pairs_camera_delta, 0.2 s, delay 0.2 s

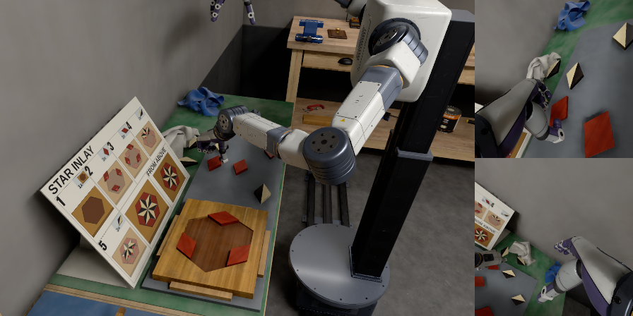R -12 -412 1043, -4 81 58, -98 -14 13, 96, tips 15 -12 123, 21 106 124, 4 106 125, -13 107 122, -28 104 102. L -73 -2 1159, -4 81 58, 65 46 -60, 30, tips 15 -16 107, 16 -78 108, 6 -44 74, -10 -40 66, -22 -39 60. Camera 711, 4 -82 -58

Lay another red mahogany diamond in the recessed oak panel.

R: position x=+0 y=+0 z=+0 | L: position x=-1 y=+11 z=+7 rotation rx=-0.2 ry=-0.5 rz=-0.6 grip=+1 thumb thumb_x=+0 thumb_y=+0 thumb_z=+0 index index_x=-1 index_y=-1 index_z=+0 middle middle_x=+0 middle_y=+0 middle_z=+0 little little_x=+0 little_y=+0 little_z=+0
